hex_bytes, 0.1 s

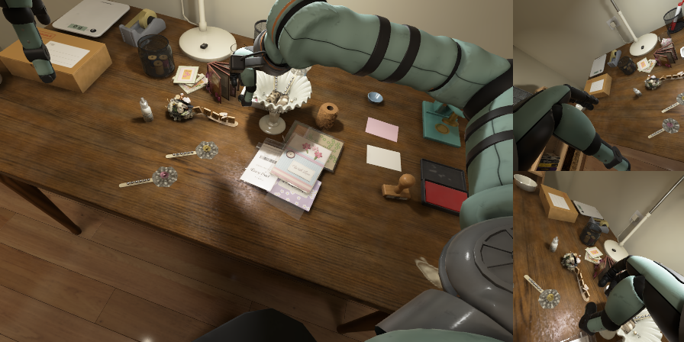R -6 347 405, -19 98 -8, -35 1 94, 17, tips 14 18 91, 14 59 92, 5 36 63. L -197 168 254, 0 100 0, 45 0 -89, 81, tips 13 10 103, 18 -89 104, 3 -90 105. Camera 550, 7 83 56, 100 -9 0

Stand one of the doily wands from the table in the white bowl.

86A8448E6800845838CD27FF813800800800800800800800800800800800800800000800800800800800800800800800
